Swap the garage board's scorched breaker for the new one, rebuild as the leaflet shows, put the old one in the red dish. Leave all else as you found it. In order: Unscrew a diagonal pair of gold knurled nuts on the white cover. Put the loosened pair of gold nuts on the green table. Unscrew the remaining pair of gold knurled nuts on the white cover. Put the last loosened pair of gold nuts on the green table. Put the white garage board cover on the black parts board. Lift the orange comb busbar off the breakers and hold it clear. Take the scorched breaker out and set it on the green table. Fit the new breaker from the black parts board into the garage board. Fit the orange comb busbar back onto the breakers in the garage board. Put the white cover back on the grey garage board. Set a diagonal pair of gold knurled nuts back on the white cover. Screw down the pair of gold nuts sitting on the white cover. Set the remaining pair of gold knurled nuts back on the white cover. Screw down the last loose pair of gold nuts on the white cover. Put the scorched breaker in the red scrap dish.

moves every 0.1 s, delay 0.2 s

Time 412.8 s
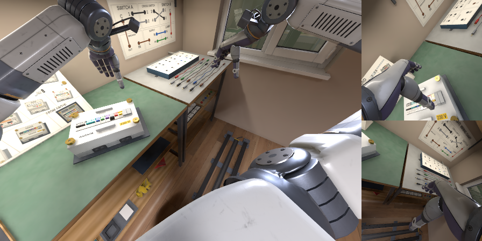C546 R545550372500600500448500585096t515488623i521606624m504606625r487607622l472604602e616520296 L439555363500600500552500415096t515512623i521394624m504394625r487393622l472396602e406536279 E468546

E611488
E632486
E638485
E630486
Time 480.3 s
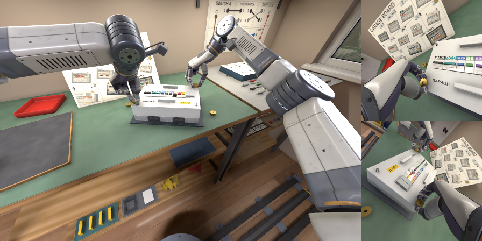C541 R516558384499600500400499490018t517530624i524562625m506562625r490543556l478542551e568536319 L455558350500600500568500426018t515470624i524438625m506437625r490457556l478458551e397513295 E498541

hold
R500500499500504499500t499510497i499494498m500496498 L500500500500504500500t501491497i499506498m500505498
R500500499500509499500t500503500i500498500m500499500 L500500500500509500500t500497499i500502499m500501499
R500500500500523499500t500499500i500502500m500501500 L500500500500523500500t500501500i500499500m500499500
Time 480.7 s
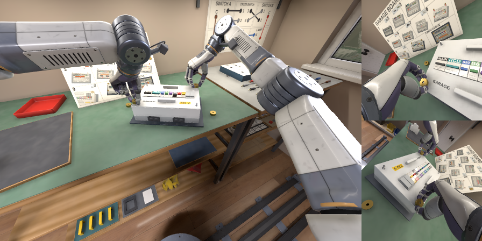C541 R516558384499600500402499483018t517530624i524562625m506562625r490543556l478542551e565535320 L455558350500600500573500431018t515470624i524438626m506437625r490457556l478458551e399511295 E498541

R500500500500537499500t500497500i500504500m500503500 L500500500499537500500t500503500i500496500m500496500e471511484
R500500499500546500500m500503500 L500500500500546499500t500504500i500496500m500496500
R500500499500551500500t501498500e541492484 L501500500500551499500
R499499500500553500500t501500500i500502500m500502500r500499501l500500501 L500500500500553499500t500501500i500497500r500501502l500501501
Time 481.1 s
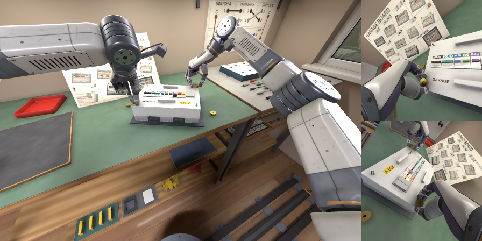C541 R516558384501600500402501521023t516527624i525565625m506565625r490543556l478542551e582538316 L455558350500600499541499409023t515473624i525435626m506435625r490457556l478458551e389516290 E498541

R499500500500553500500t499500500m500502500r500498503 L499500500500553499500i499498500r500503503l500501504
R499500499500552501500i499501500r500499503l501498505e504476491 L499500500501552499500i499499500r500502506l500501503e479525488
R500500500500552501500i499501500r500498506l500499503 L499500500501551499500r500501504l501501506
R500499500500553500500r500500504l501497504 L500500500500552499500r500500503
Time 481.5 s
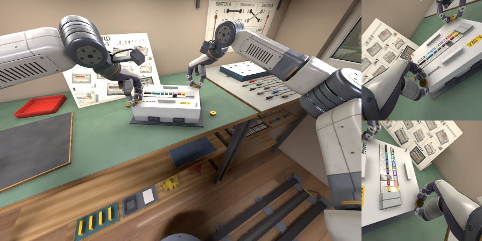C541 R516558384501600500442501582026t516526624i525567625m506567625r490542558l478541552e589530311 L455558350500600499469499405028t515475624i524432625m506433625r490460558l478460553e377527284 E498541

R499500501500553500500r500499503l501498503 L499500501500553500500r500500502
R499500501500554500500r500500502l501499503e461479505 L499501502500554500500m500499500r500500502l500500502
R500500501500555500500r500500502 L500501501500555499500r500500502e519511525
R500499500500555499500r500500502 L501500500500555499500r500500502
